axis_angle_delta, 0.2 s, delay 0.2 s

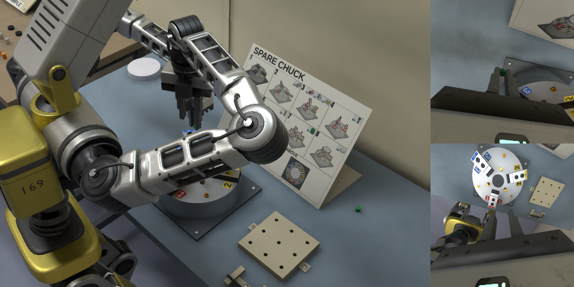R 302 -100 317, -1 -1 -100, 64 -77 0, 26. L 428 90 95, 0 0 -100, 17 -99 0, 12. Base. Camera -145 -853 1032, 41 61 -68, 82 -57 -1

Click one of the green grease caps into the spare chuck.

right position: 0.0 0.0 0.0
left position: 0.2 -10.5 2.8; rotation: -0.90 -0.43 -0.08 0.3; gripper: 0.0
base: 0.0 0.0 0.0
